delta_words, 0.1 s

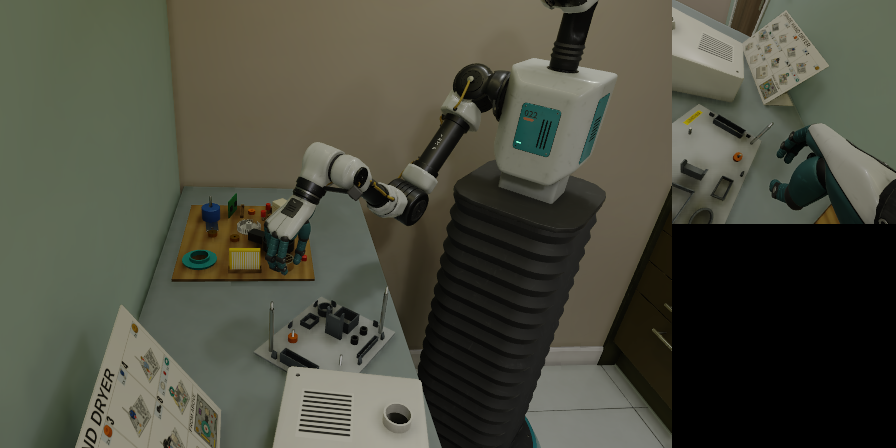R -51 599 908, -2 100 0, -63 -1 -78, 31, tips 15 24 124, 24 70 125, 7 70 125, -10 41 65, -22 40 59. Base. Camera 761, 4 48 88, 100 -8 0

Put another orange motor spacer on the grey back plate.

R left 18 down 11 away 56 cw 15 close 1t500500500i500500500m500500500r500499501l501499501 B500500500
